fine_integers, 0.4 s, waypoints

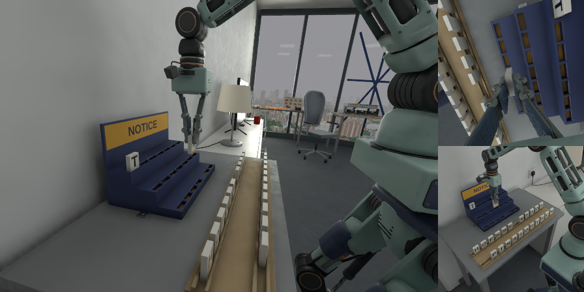R 575 21 178, -2 0 -100, 100 -2 -2, 11. Base. Camera 392 544 312, 18 -94 -28, -98 -21 6
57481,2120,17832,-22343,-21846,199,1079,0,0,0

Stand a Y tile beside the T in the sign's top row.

69818,7705,19753,-22396,-21882,59,0,-9,7,-1
